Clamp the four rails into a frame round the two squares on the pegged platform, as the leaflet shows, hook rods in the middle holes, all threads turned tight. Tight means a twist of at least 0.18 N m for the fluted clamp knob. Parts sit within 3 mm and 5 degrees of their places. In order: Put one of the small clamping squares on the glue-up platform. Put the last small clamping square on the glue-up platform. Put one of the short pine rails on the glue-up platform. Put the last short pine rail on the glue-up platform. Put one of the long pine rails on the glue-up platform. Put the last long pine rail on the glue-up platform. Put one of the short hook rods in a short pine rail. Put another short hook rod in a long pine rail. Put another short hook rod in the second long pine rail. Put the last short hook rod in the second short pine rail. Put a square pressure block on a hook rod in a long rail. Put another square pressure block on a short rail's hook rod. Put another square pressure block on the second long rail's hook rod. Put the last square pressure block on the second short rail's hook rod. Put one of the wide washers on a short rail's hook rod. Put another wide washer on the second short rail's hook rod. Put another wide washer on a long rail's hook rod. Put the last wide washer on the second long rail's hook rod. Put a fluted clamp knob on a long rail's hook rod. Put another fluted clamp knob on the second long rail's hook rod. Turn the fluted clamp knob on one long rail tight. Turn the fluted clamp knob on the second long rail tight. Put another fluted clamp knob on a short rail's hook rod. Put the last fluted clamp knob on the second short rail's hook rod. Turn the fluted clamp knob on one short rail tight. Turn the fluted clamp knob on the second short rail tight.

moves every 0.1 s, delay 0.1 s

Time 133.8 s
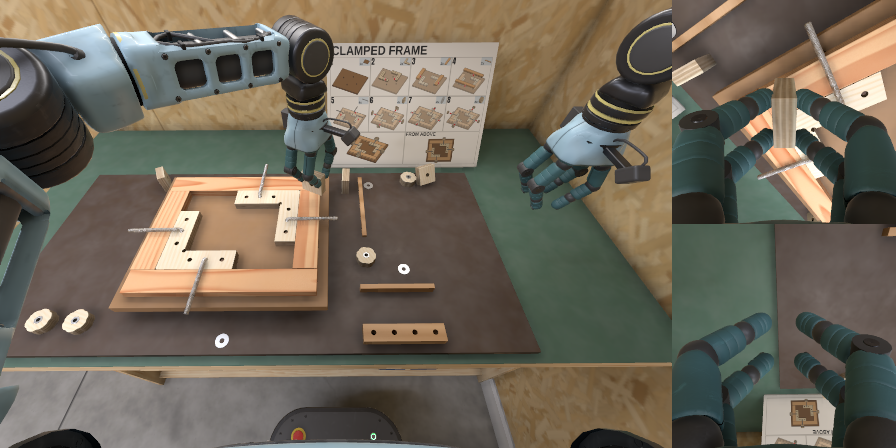C552 R584579330499600500400499499017t519483631i519517632m481516631r481484631e619536263 L483588353501600501457501410012t519514631i519486631m481486631r481515631e431527299 E500552

L424491511499471501500
L424495511499471501500
L424501510499471501500
L426505510500472501500e470505488
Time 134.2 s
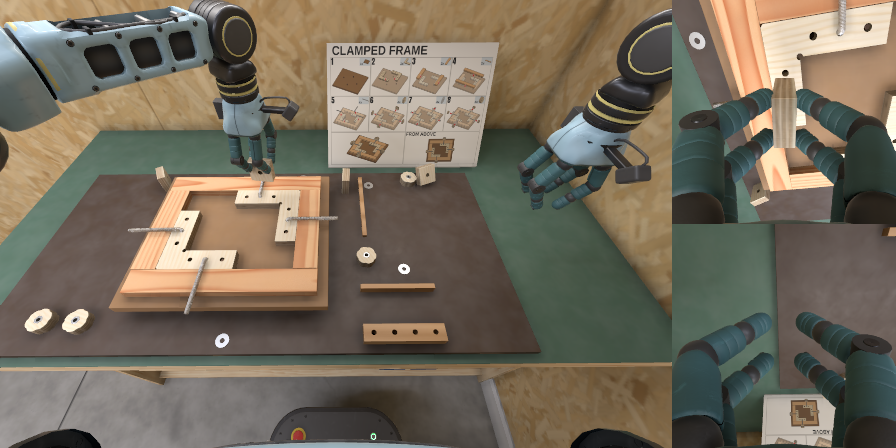C552 R584579330499600500400499499017t519483631i519517632m481516631r481484631e619536263 L457585357500600500491500400012t519514631i519486631m481486631r481515631e415526294 E500552

L432508509500474501500e477505490
L443508508500478501500e483505491
L459507506500484501500
L475505503500490501500
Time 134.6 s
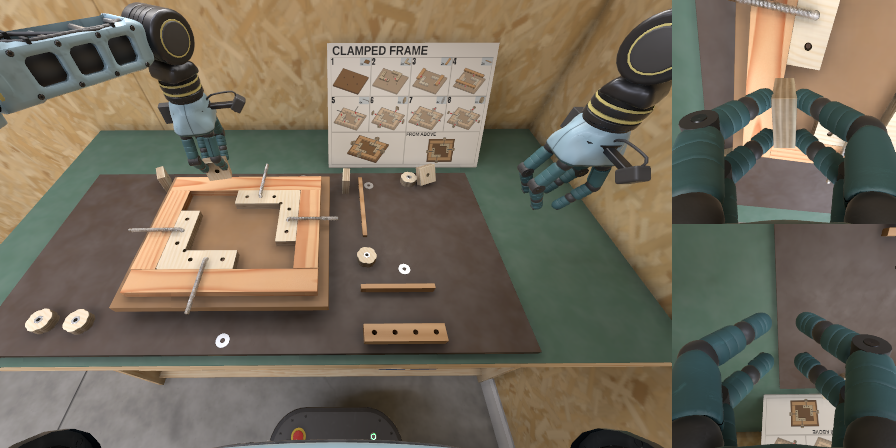C552 R584579330499600500400499499017t519483631i519517632m481516631r481483631e620536263 L434588361500600499521499402012t519514631i519486631m481486631r481515631e406527290 E500552

L488503501
hold
hold
L500499498
hold
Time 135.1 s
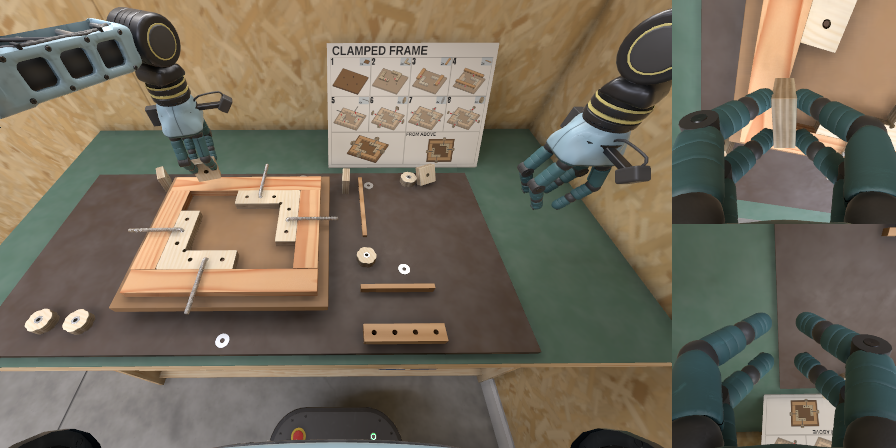C552 R584579330499600500400499499017t519483631i519517632m481516631r481484631e620536263 L430589361500600499527499404012t519514631i519486631m481486631r481515631e404529289 E500552

B500502497
B499509485
B498519467
B497528451
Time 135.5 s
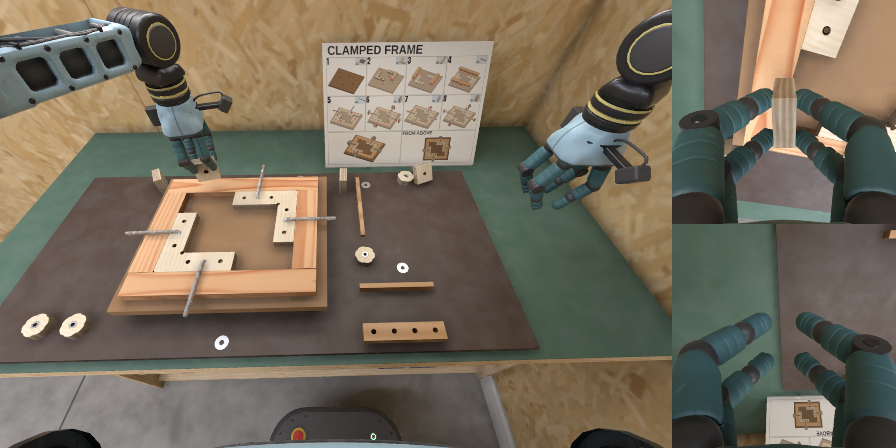C552 R584580330499600500400499499017t519483631i519517632m481516631r481484631e619536264 L429589361499600499527499404012t519514631i519486631m481486631r481515631e403528288 E500552

B497534442
B497534441
B497530448
B498522462
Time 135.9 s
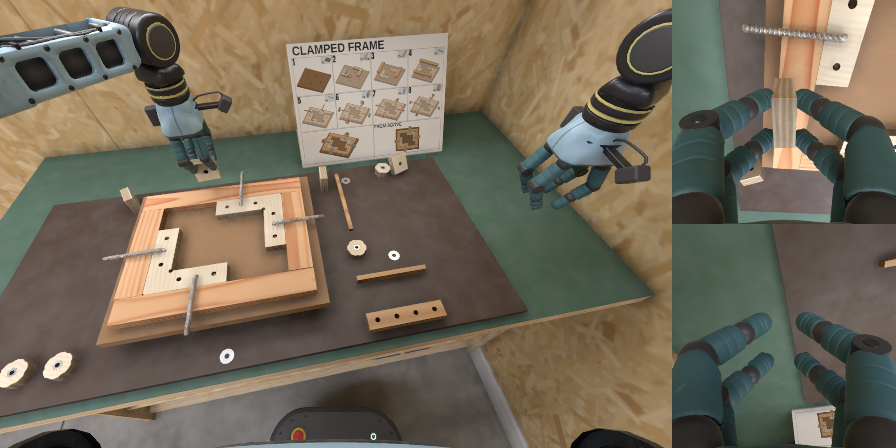C552 R584579330500600500400500499017t519483631i519517632m481516631r481484631e621536266 L430589361500600499527500404012t519514631i519486631m481486631r481515631e404529288 E500552

B499511480
hold
hold
hold
